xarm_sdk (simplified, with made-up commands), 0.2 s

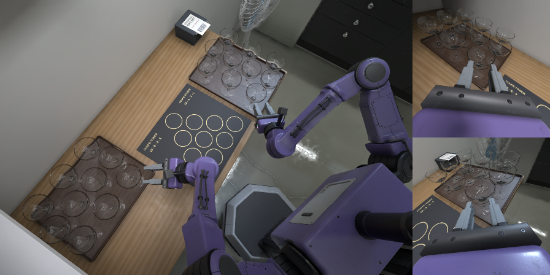R 493 -134 117, 77 -47 -42, -52 -85 0, 36. L 542 365 134, 58 70 -42, 77 -64 0, 36. Base. Camera 353 324 910, 21 -24 -95, -63 -77 6
right.set_servo_cartesian([492.9, -134.3, 117.1, 179.9, -64.9, -31.2])
right.set_gripper_position(321)
left.set_servo_cartesian([542.1, 365.4, 133.9, 179.8, -64.9, 50.6])
left.set_gripper_position(326)
base.move(0.0, 0.0, 0.0)

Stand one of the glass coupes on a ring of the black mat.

right.set_servo_cartesian([514.6, -146.1, 64.0, 180.0, -64.9, -31.1])
left.set_servo_cartesian([542.2, 365.5, 133.7, 179.9, -64.9, 50.5])
